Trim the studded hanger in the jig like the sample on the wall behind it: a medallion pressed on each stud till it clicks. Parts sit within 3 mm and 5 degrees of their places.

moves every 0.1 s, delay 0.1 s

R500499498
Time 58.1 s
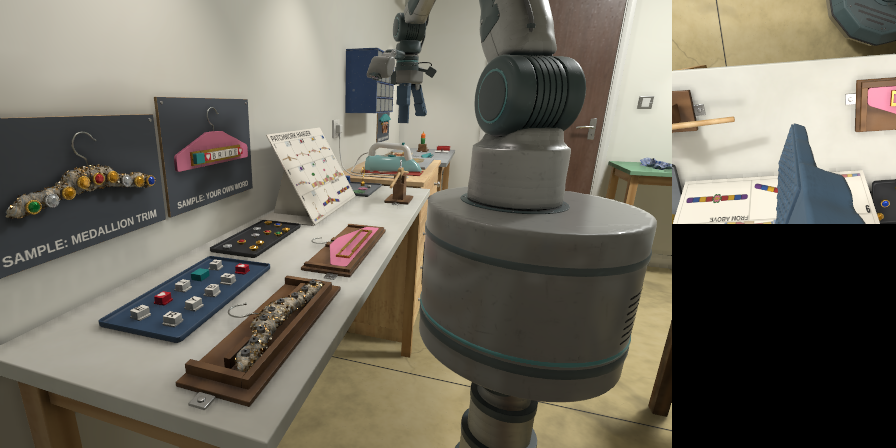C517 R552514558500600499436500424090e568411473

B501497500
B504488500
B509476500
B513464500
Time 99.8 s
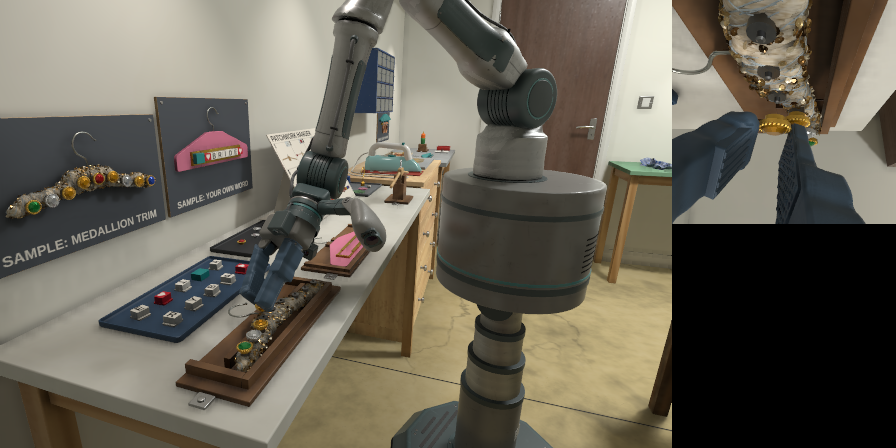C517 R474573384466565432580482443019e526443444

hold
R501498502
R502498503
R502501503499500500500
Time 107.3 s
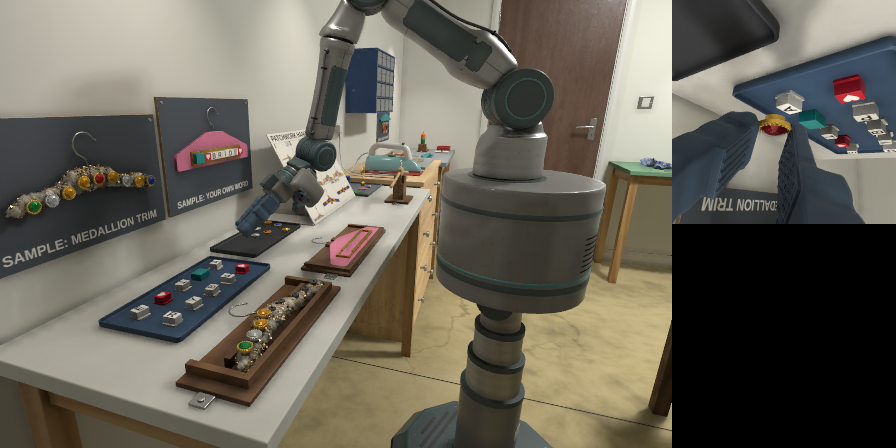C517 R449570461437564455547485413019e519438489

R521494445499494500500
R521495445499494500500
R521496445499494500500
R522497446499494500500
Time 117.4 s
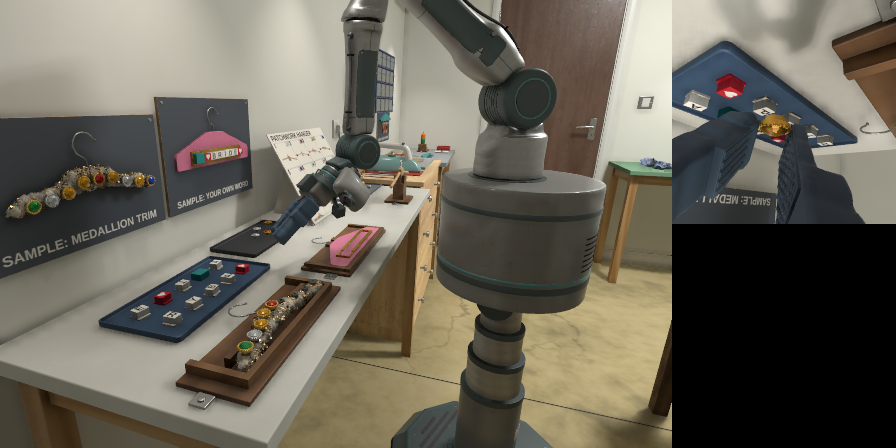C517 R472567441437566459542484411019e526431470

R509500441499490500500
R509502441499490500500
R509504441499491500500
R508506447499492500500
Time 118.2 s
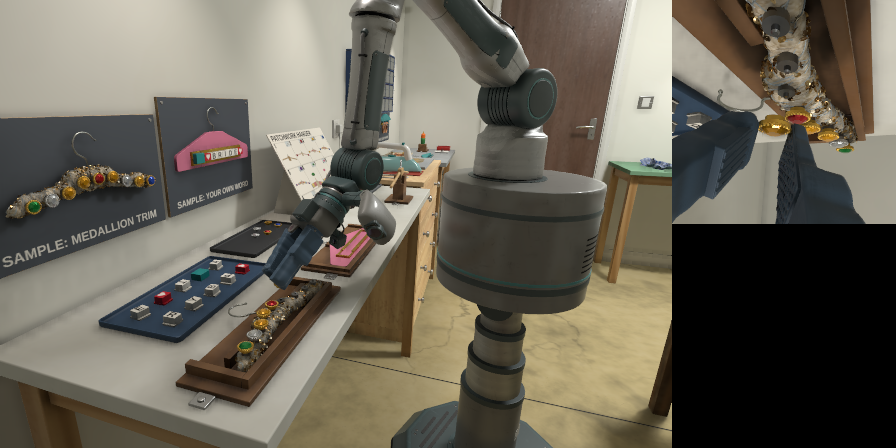C517 R477572399448565445561483422019e530437445

hold
hold
hold
R501502500501500501500
R502505500502500502500
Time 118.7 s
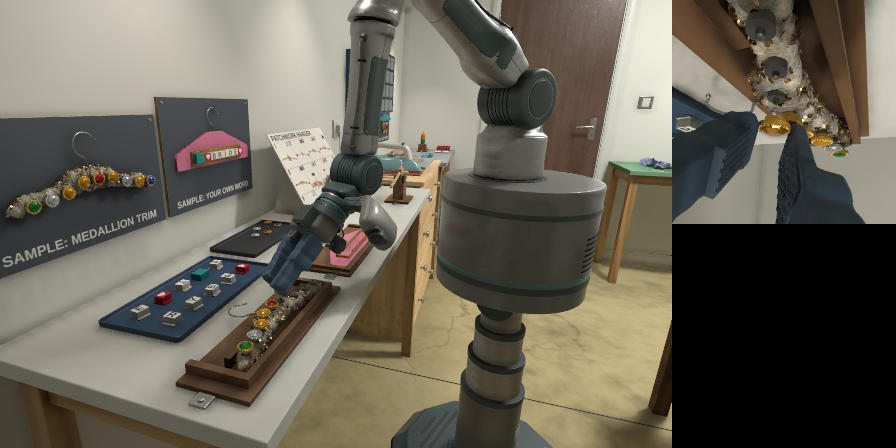C517 R477573398448565444562482423019e529439445

R502506500
R502505500
R501505500
R501507500
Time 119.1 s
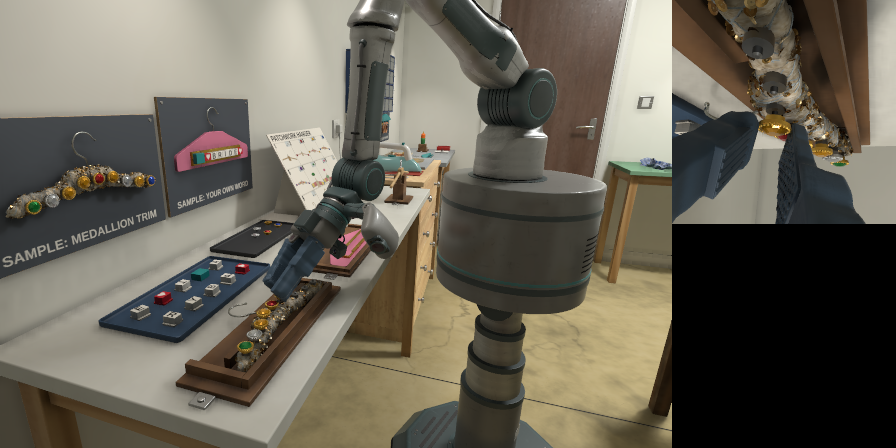C517 R478576398447565445562485423019e528441443

R501509500
R502513500
R501513500
hold
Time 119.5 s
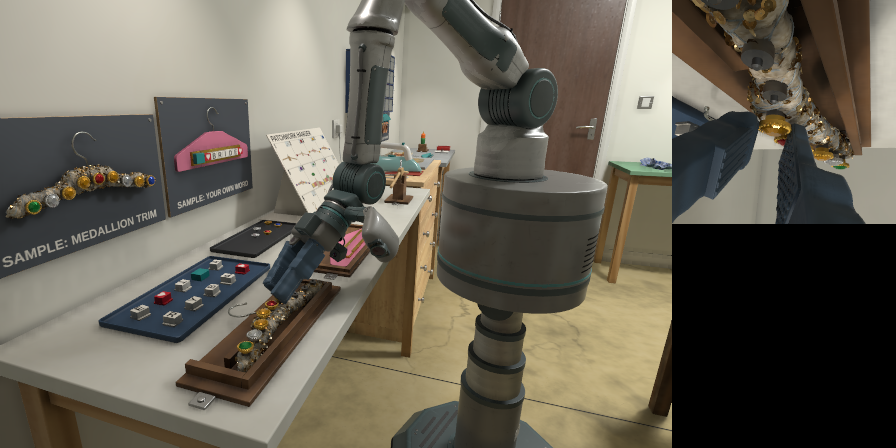C517 R478576398447564445562485423019e527442442

hold
R501506500500500499500
R501500500500500500510
R501499500500500500506
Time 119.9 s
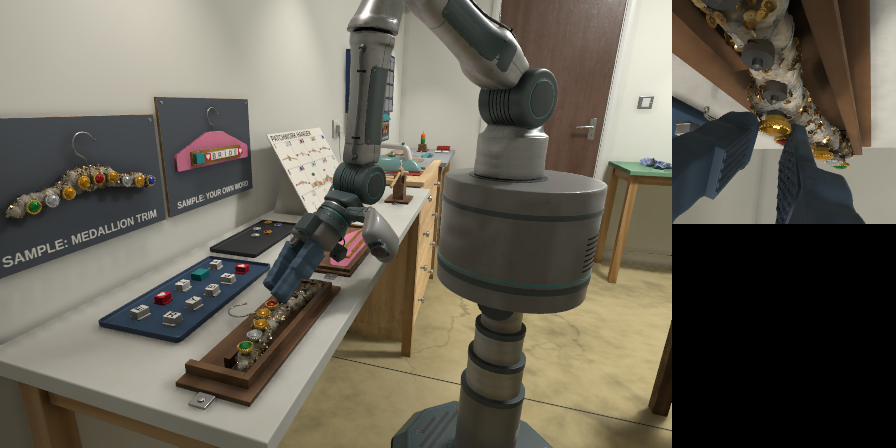C517 R478576398447564444562485423019e527442443

hold
hold
R502496501
R502490500
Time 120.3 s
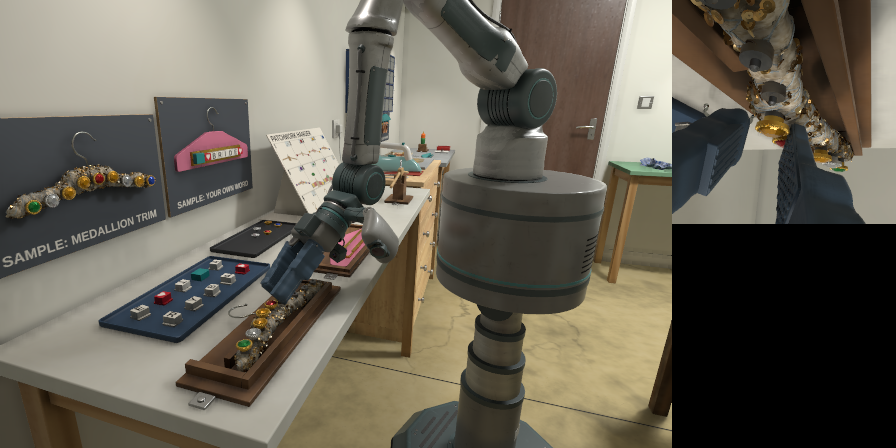C517 R477577398447564444562485423025e528442443

R502483501
R499480511500502500500
R494482524500503500500
R488487540500505500500
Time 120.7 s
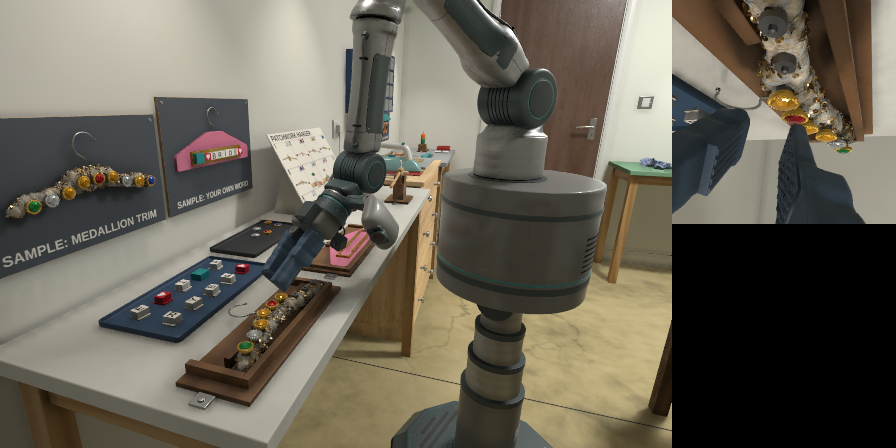C517 R477571400446564445561485422025e530438445

R484491552501506500500
R483494558501507500500
R483495558500507500500
R484498558500507500500
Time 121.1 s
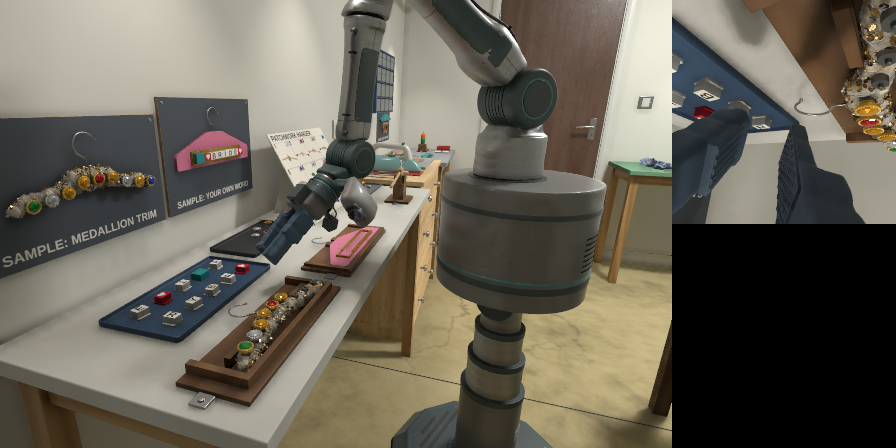C517 R470567421442564450554485417025e527433458

R483499558501507500500
R483500558501507500500
R483501558501507500500
R483502558501507500500
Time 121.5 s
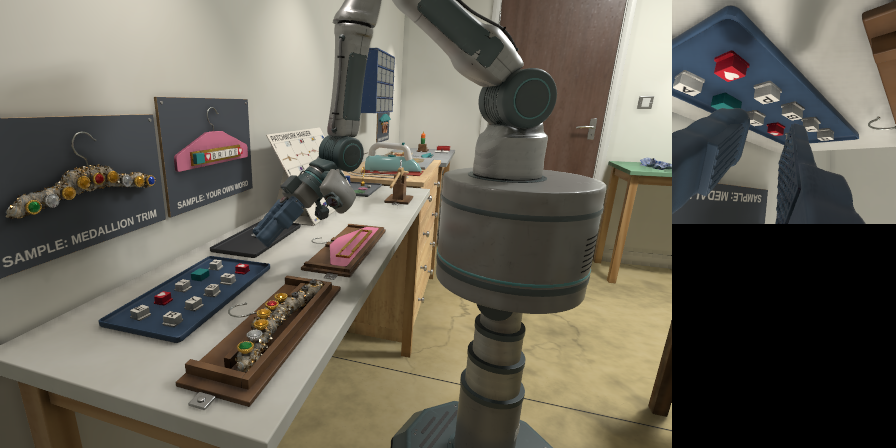C517 R463568445438564456546485413025e524433474

R483503558501508500500
R483504558500508500500
R483505558500507500500
R483506558501507500500
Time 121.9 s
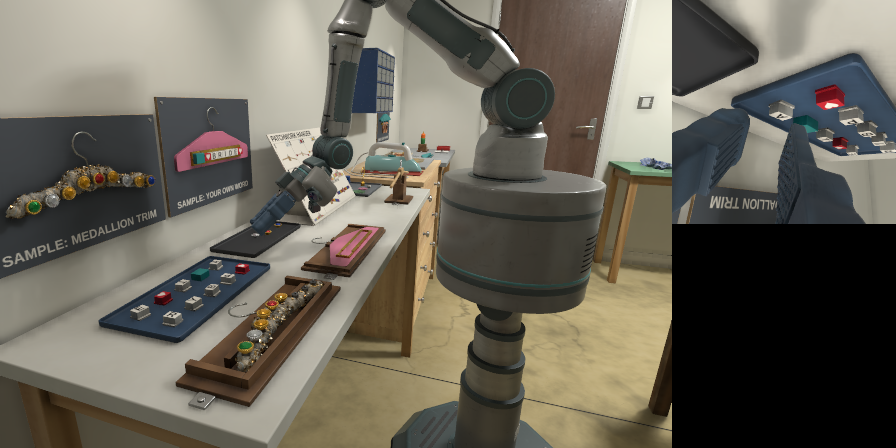C517 R455570468434565462537485408025e521435489

R484507558501507500500
R484509557501507500500
R484512555501507500500
R487515545501506500500
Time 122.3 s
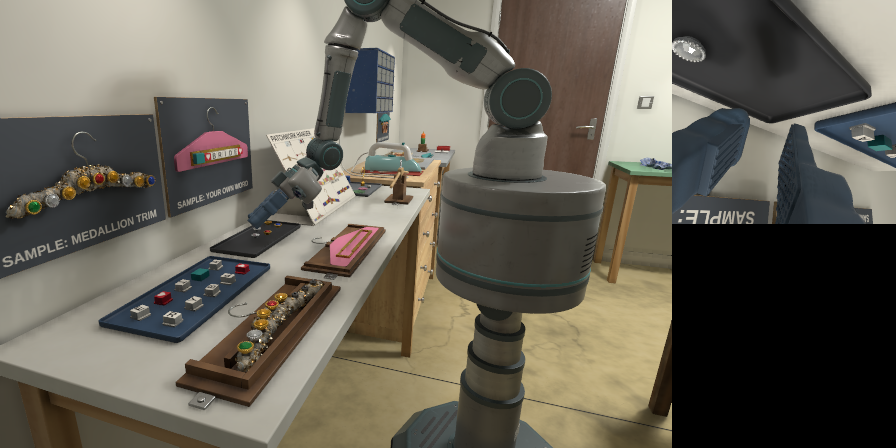C517 R448573491431565469529486405025e520440504

R491515533500505501500
R496511518500503501500
R499507507
R501502501
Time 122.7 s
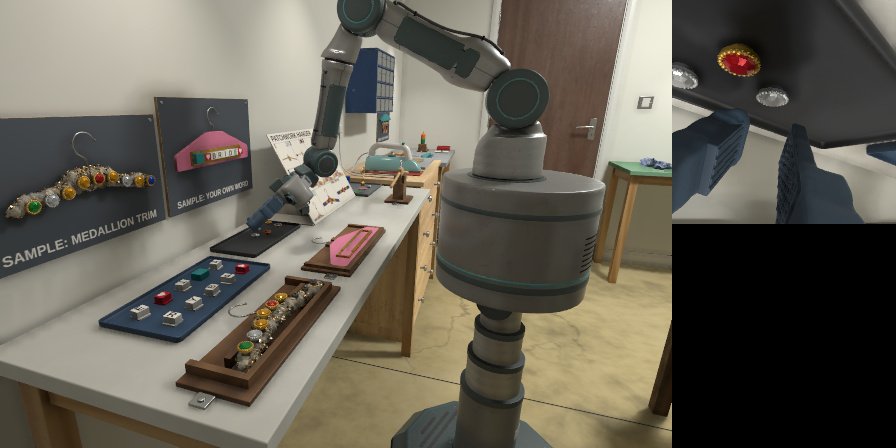C517 R444579503429565472524486404025e518447512

hold
R502499500
hold
hold
R501502501
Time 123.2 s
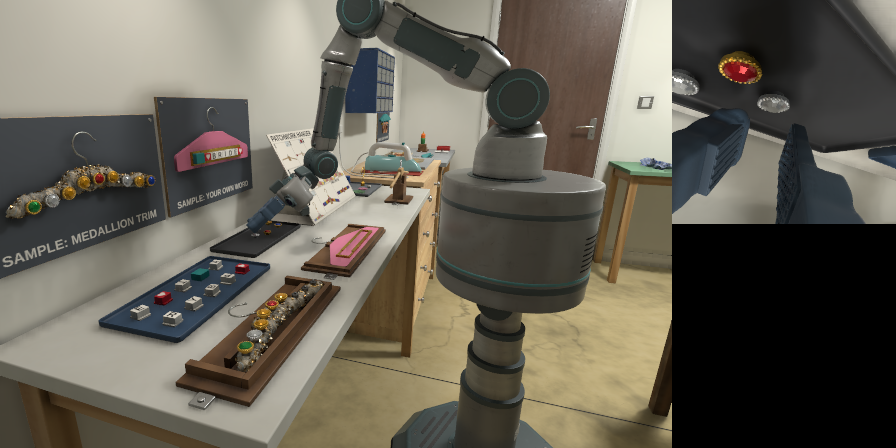C517 R444580503429565473524486404025e517448512

R501505501
R501507501
R501507500
R501505500
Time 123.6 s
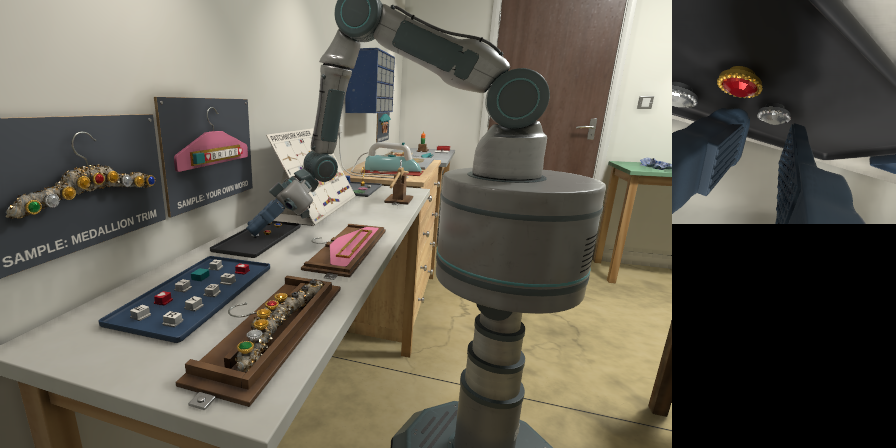C517 R444583504429565473524486404025e517449513

R501502500
hold
R501499500500500500475
hold
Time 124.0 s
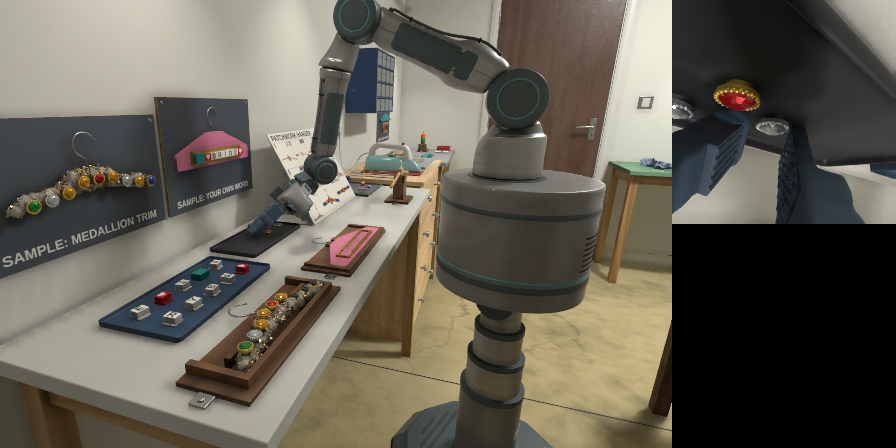C517 R444584504429565473524486404025e516451513

hold
hold
R502497500
R502491500
R502483499
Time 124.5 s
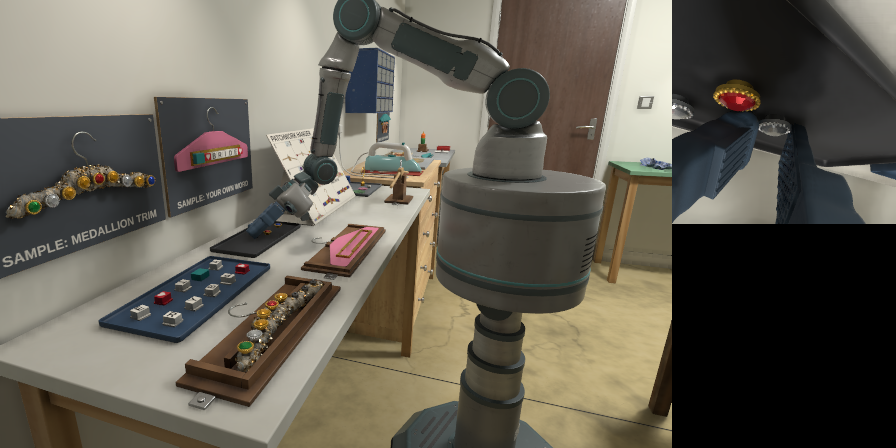C517 R444584504429565473524486404019e516451513

R504477491
R508477480500499500500
R514479465500498500500
R518481454500497500500
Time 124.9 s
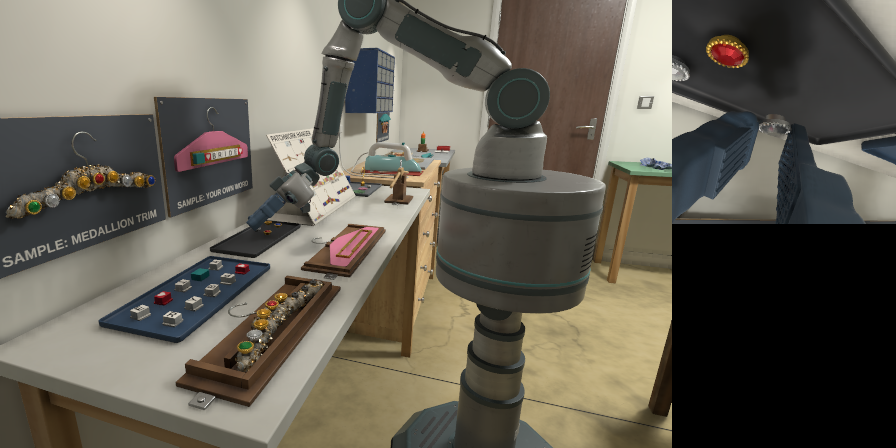C517 R446577500429565473524486404019e519444510

R521484447500496500500
R521488446499496500500
R521491446499496500500
R521492446499496500500
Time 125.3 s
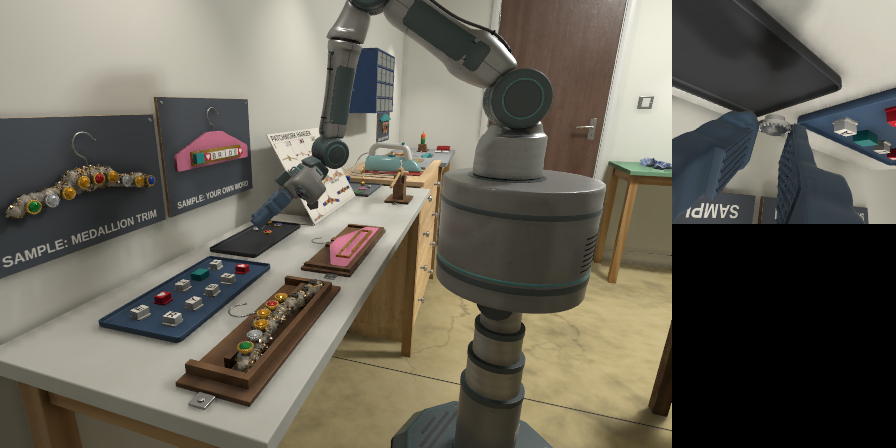C517 R453571480430565470528486405019e521436496

R522493445499495500500
R522494445499495500500
R522495445499496500500
R522496445499496500500
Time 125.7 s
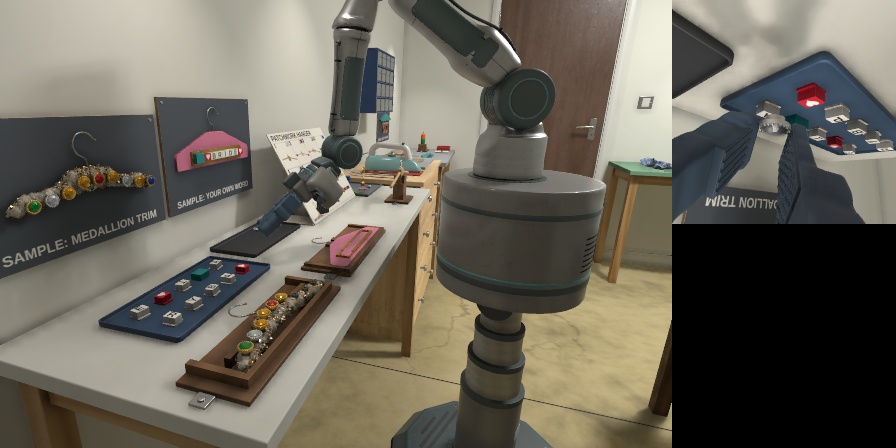C517 R461568458432565466533485407019e523433481

R521497445499496500500
R522498445499496500500
R522499445499496500500
R522500445499496500500
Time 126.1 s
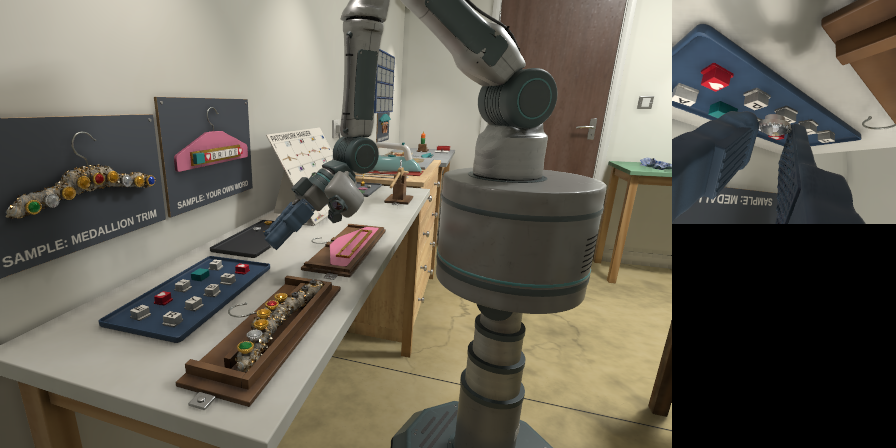C517 R470568436434565462537484409019e527432464

R522503446499496500500
R521504447499496500500
R518507455500496500500
R514508467500497500500
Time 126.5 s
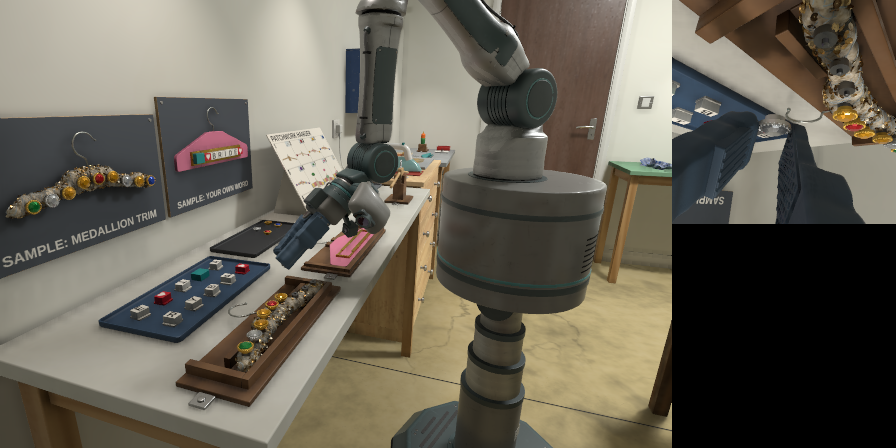C517 R478569414436565458542484411019e532433447

R509508482
R504505492
R502502498
hold
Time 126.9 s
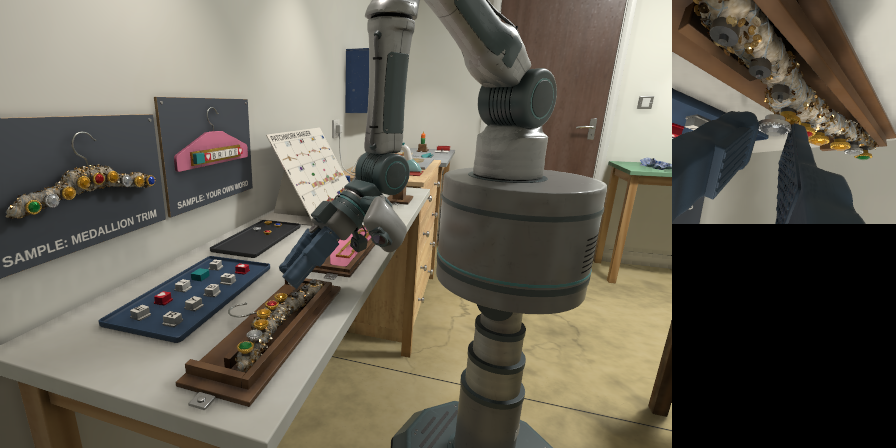C517 R482573404437565457544484412019e534437440

hold
R502502499
R502506499
R501507499
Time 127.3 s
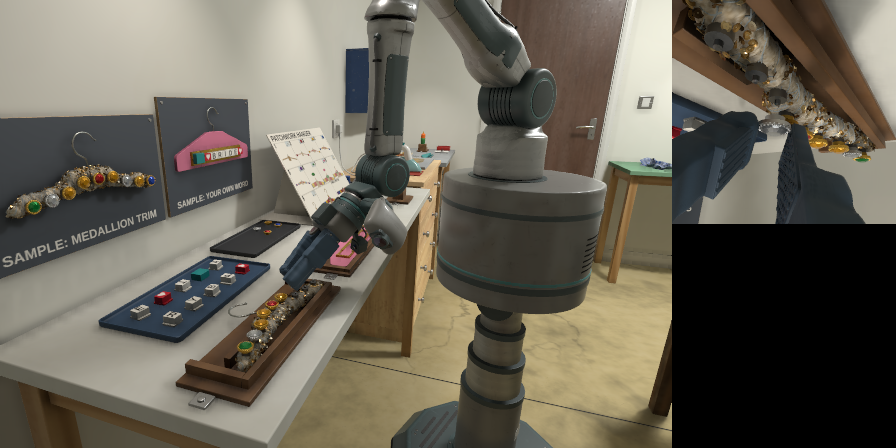C517 R482574404438565457544484412019e533437439

R501506500
R502506500
R503509501
R501507500
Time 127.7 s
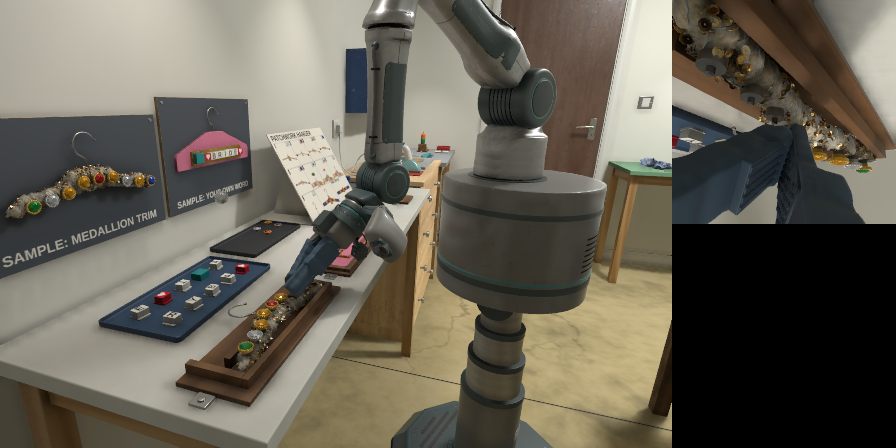C517 R482577404438565457544484412000e532440438

R501504500
R501498500
hold
hold
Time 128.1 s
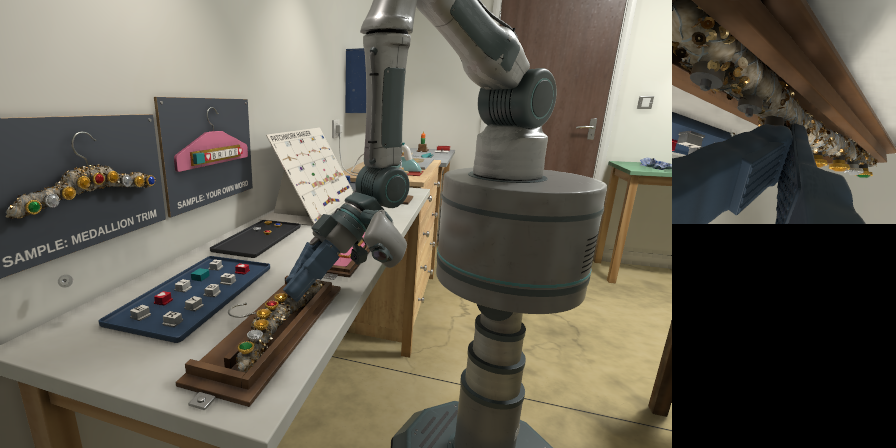C517 R482578404437565457544484412000e531442437

hold
hold
hold
hold
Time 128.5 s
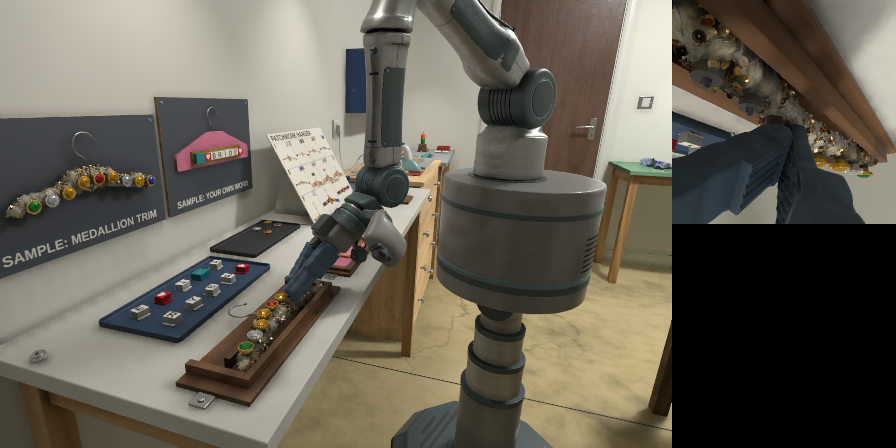C517 R482578404438565457544484412000e531442438

hold
hold
hold
hold
R502496500
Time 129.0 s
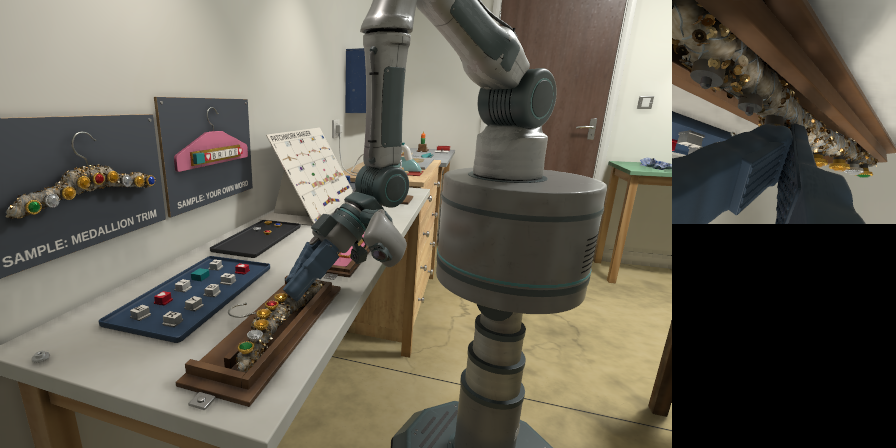C517 R482578404438565457544484412000e531442438

R502491500
R502484500
R500480500500500500525
R496482500500501500500
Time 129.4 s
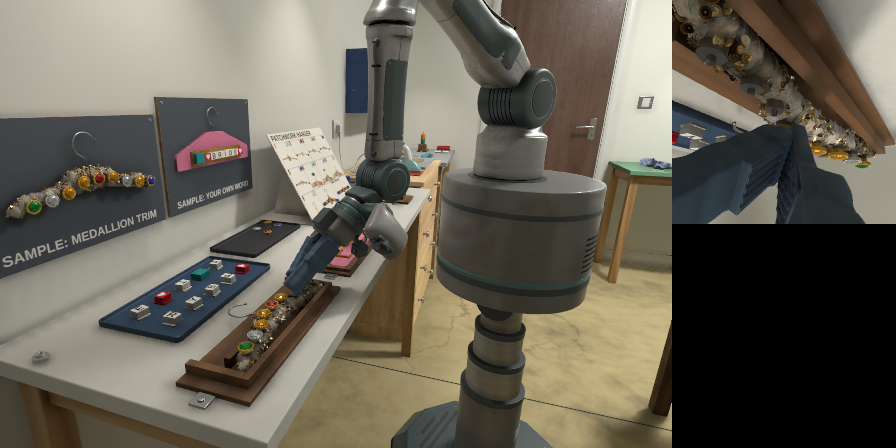C517 R482574404437565457544484412000e533439438

R489486500500504500500
R476490499500507501500
R463490497500511501500
R452493497501514501500
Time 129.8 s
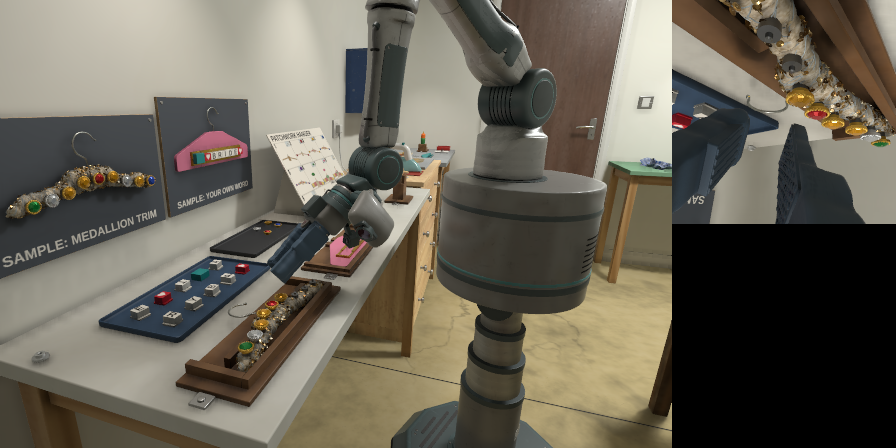C517 R475569403434565461538484409025e535435440

R446494496501516501500
R443497496501517501500
R443499496500517501500
R443501497500517501500
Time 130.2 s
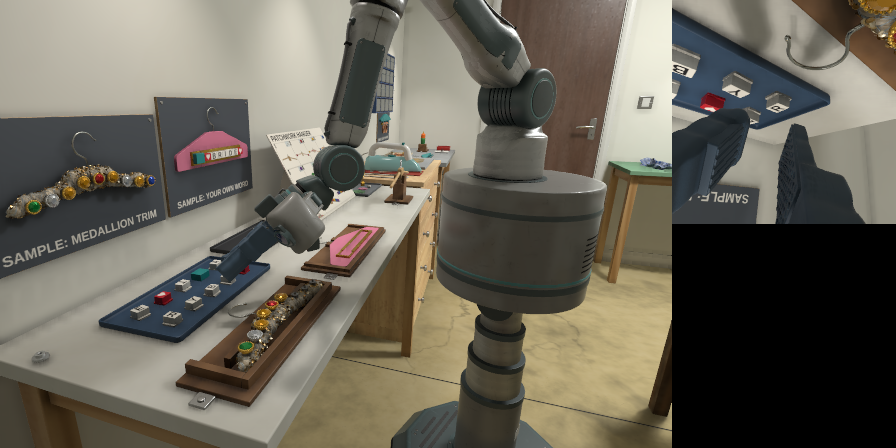C517 R452568401427565477517485403025e533438439

R443502497501517502500
R443503497501517502500
R444505497501517502500
R445507498501517502500
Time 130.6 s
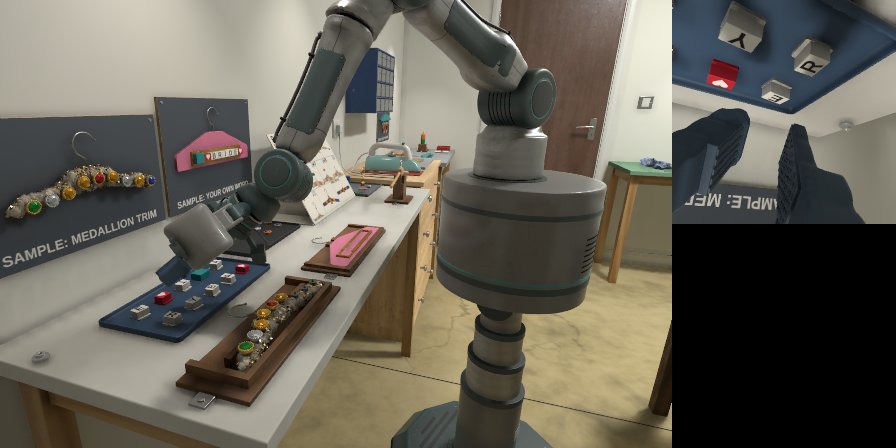C517 R429569400423564495494486401025e527450435

R448511497501516501500
R458513497500513501500
R469514498500510501500
R483511500
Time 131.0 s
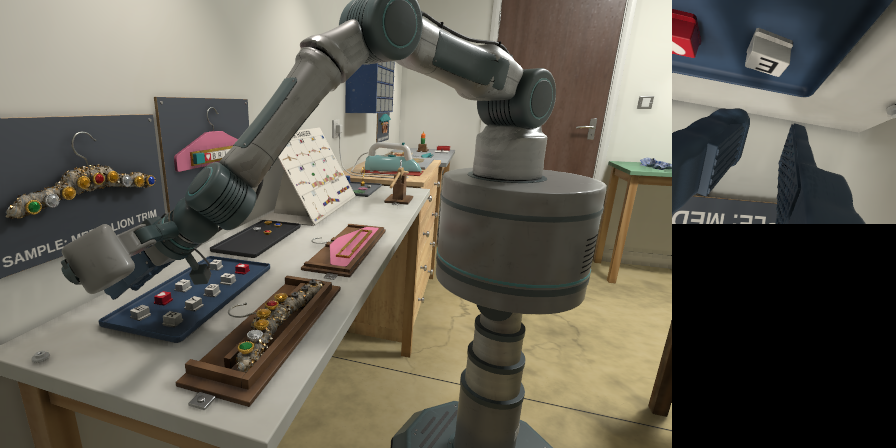C517 R409574398423563512474486404025e520470431

R494507501500502501500
R500503501
hold
hold
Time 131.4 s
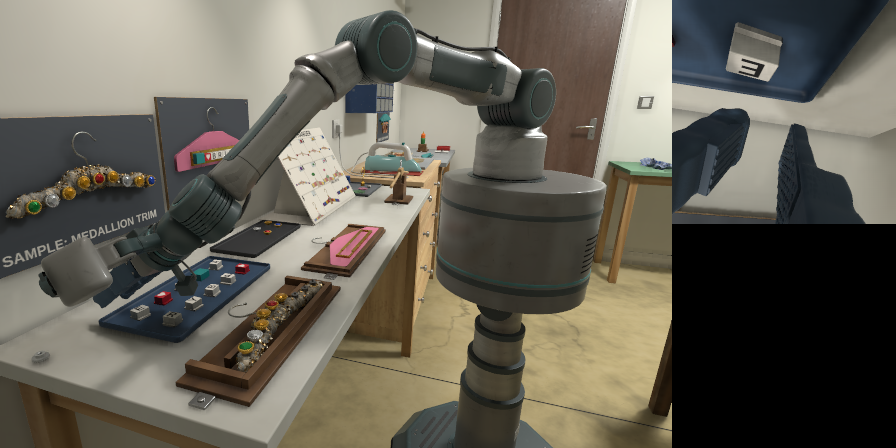C517 R405577398423563514471486405025e518478430

hold
R502498501
B499504500
B494514500
B488529501
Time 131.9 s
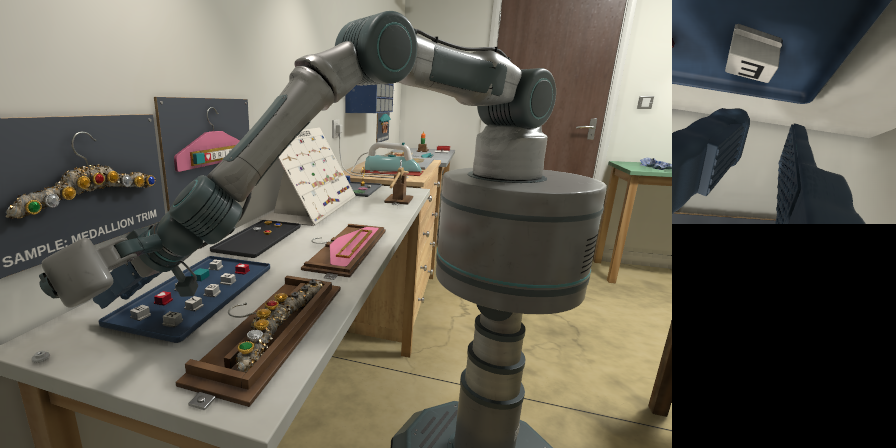C517 R405577398423562514471486405025e518479430

B483542501
B481549501
B482549501
B484542501
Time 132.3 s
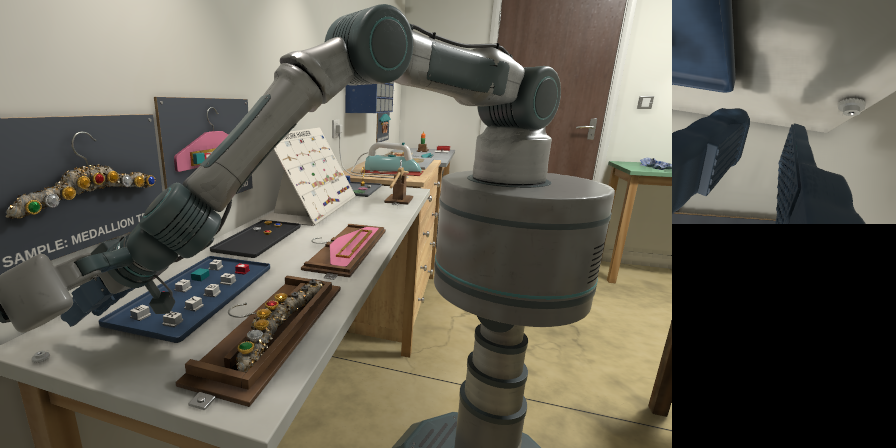C517 R401578385423562514471486405025e513479414

B489530500
hold
hold
hold
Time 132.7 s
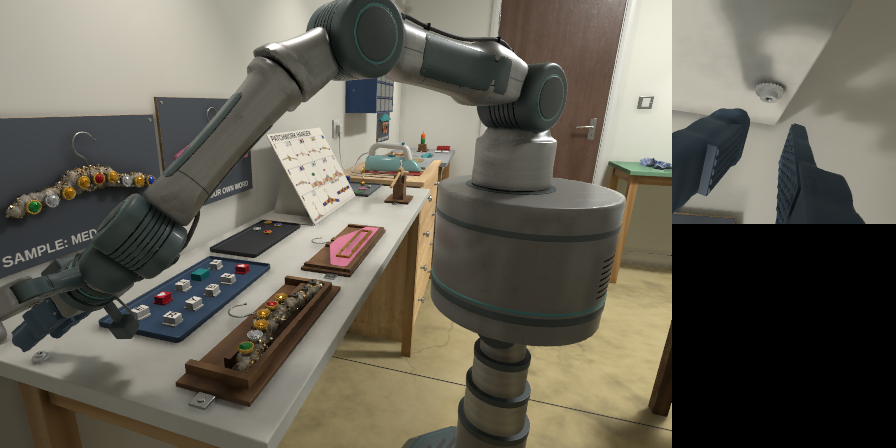C517 R396578369423562514471486405025e509478402

hold
hold
hold
hold
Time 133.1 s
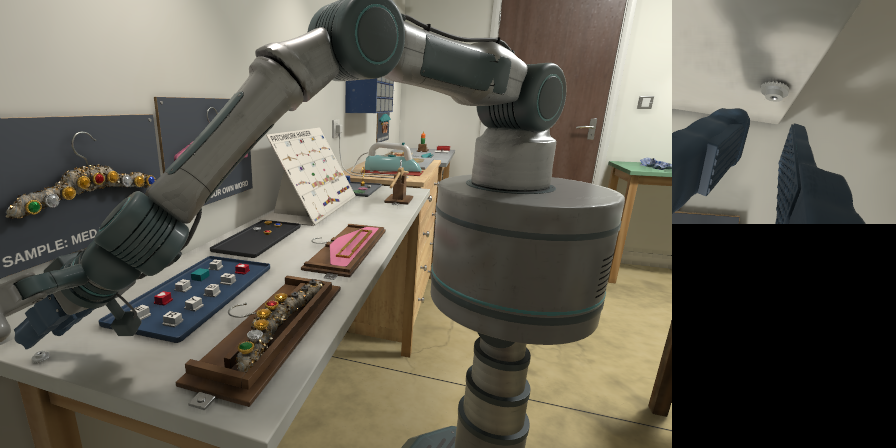C517 R396577370423562514471486405025e509479402

hold
R497502502
R493507504
R493510504
R497509503
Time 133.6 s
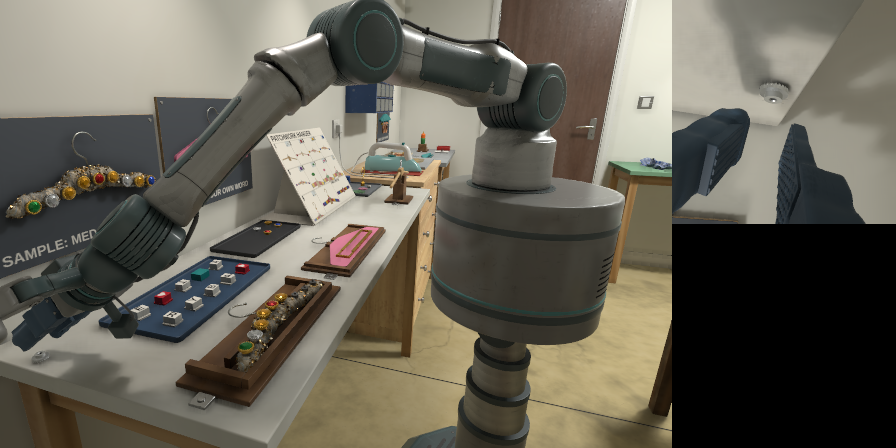C517 R394579370423562514471486405025e508481402

R500506501
R501505501
R501504501
R502505501
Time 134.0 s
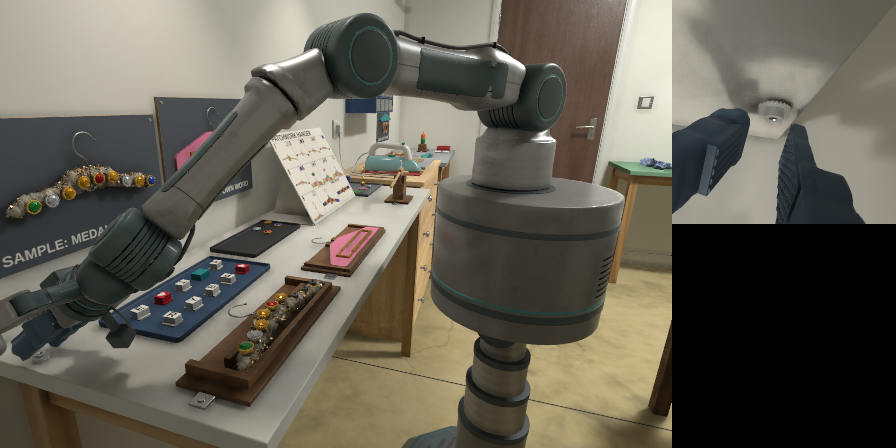C517 R393583371423562514471486405025e507485403

R502504501
R502502500
hold
hold
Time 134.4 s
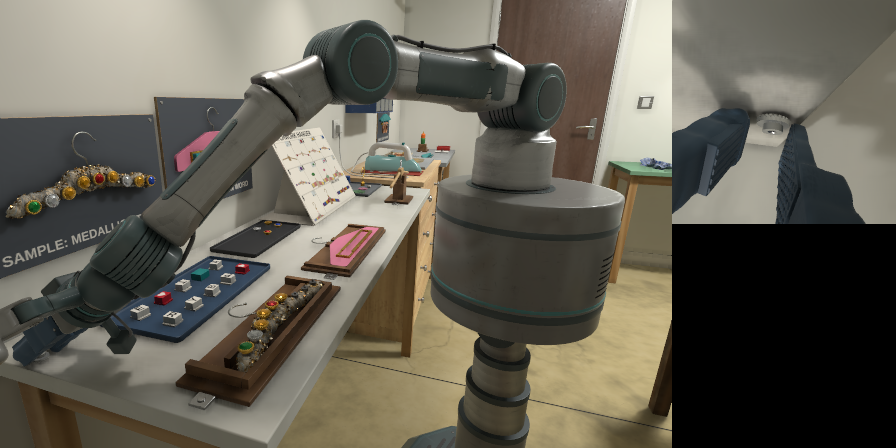C517 R393585371423562514471486405025e507487403

R502498500500500500492
hold
hold
hold
